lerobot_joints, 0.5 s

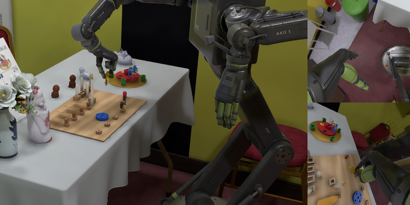R joints 87 35 -111 83 -68 99 34, 400 -233 884, -3 -1 -100, -98 -21 3, 1, tips 15 35 124, 17 56 125, 7 45 63, -10 43 56, -22 42 51. L joints 65 132 -69 136 101 -77 41, 142 431 1029, -47 -32 -82, -68 -47 57, 96, tips 15 12 123, 21 -106 124, 4 -106 125, -13 -107 122, -28 -104 102. Torso joints 452. Base. Camera 721 1685 1635, -24 -88 -41, -97 24 6
{"right_j1.pos": 87.1, "right_j2.pos": 34.7, "right_j3.pos": -111.1, "right_j4.pos": 83.1, "right_j5.pos": -67.7, "right_j6.pos": 99.3, "right_j7.pos": 33.8, "right_grip.pos": 1, "right_thumb_x.pos": 15.1, "right_thumb_y.pos": 35.0, "right_thumb_z.pos": 123.8, "right_index_x.pos": 16.5, "right_index_y.pos": 56.1, "right_index_z.pos": 125.1, "right_middle_x.pos": 6.8, "right_middle_y.pos": 45.1, "right_middle_z.pos": 62.7, "right_ring_x.pos": -10.4, "right_ring_y.pos": 43.2, "right_ring_z.pos": 55.7, "right_little_x.pos": -22.0, "right_little_y.pos": 41.9, "right_little_z.pos": 50.9, "left_j1.pos": 64.8, "left_j2.pos": 132.0, "left_j3.pos": -69.3, "left_j4.pos": 136.5, "left_j5.pos": 100.7, "left_j6.pos": -77.2, "left_j7.pos": 41.4, "left_grip.pos": 100, "left_thumb_x.pos": 15.1, "left_thumb_y.pos": 12.0, "left_thumb_z.pos": 123.1, "left_index_x.pos": 21.1, "left_index_y.pos": -105.7, "left_index_z.pos": 124.2, "left_middle_x.pos": 4.0, "left_middle_y.pos": -106.2, "left_middle_z.pos": 125.3, "left_ring_x.pos": -12.5, "left_ring_y.pos": -106.9, "left_ring_z.pos": 121.5, "left_little_x.pos": -28.1, "left_little_y.pos": -104.4, "left_little_z.pos": 102.2, "t1.pos": 452.0, "forward.pos": 0.0, "left.pos": 0.0, "turn_left.pos": 0.0}

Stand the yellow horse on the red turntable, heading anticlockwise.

{"right_j1.pos": 87.3, "right_j2.pos": 48.2, "right_j3.pos": -110.4, "right_j4.pos": 82.5, "right_j5.pos": -63.5, "right_j6.pos": 98.0, "right_j7.pos": 39.7, "right_grip.pos": 0, "right_thumb_x.pos": 17.9, "right_thumb_y.pos": 47.0, "right_thumb_z.pos": 119.8, "right_index_x.pos": 18.1, "right_index_y.pos": 44.0, "right_index_z.pos": 120.1, "right_middle_x.pos": 6.8, "right_middle_y.pos": 45.1, "right_middle_z.pos": 62.5, "right_ring_x.pos": -10.6, "right_ring_y.pos": 43.5, "right_ring_z.pos": 55.5, "right_little_x.pos": -21.4, "right_little_y.pos": 41.1, "right_little_z.pos": 51.3, "left_j1.pos": 64.8, "left_j2.pos": 132.0, "left_j3.pos": -69.3, "left_j4.pos": 136.5, "left_j5.pos": 100.6, "left_j6.pos": -77.2, "left_j7.pos": 41.4, "left_grip.pos": 100, "left_thumb_x.pos": 15.1, "left_thumb_y.pos": 12.0, "left_thumb_z.pos": 123.1, "left_index_x.pos": 21.1, "left_index_y.pos": -105.6, "left_index_z.pos": 124.2, "left_middle_x.pos": 4.0, "left_middle_y.pos": -106.2, "left_middle_z.pos": 125.3, "left_ring_x.pos": -12.5, "left_ring_y.pos": -106.9, "left_ring_z.pos": 121.5, "left_little_x.pos": -28.1, "left_little_y.pos": -104.4, "left_little_z.pos": 102.2, "t1.pos": 452.0, "forward.pos": 0.0, "left.pos": 0.1, "turn_left.pos": 0.0}
